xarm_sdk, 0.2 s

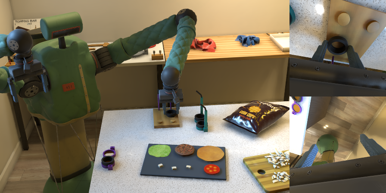R 634 -406 324, 0 0 -100, 0 -100 0, 110. L 704 226 40, -17 12 -98, -59 -81 0, 51. Base. Camera 1962 -821 936, -73 52 -44, 60 80 -6
right.set_servo_cartesian([634.3, -406.4, 324.3, -179.9, 0.1, 0.0])
right.set_gripper_position(850)
left.set_servo_cartesian([703.7, 226.0, 40.0, 180.0, 12.0, -36.3])
left.set_gripper_position(392)
base.move(0.0, 0.0, 0.0)

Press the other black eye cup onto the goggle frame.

right.set_servo_cartesian([634.3, -406.1, 324.4, -179.9, 0.2, 0.0])
left.set_servo_cartesian([707.7, 223.1, 49.7, 180.0, 12.0, -36.4])
left.set_gripper_position(303)
base.move(0.0, -0.1, 0.0)
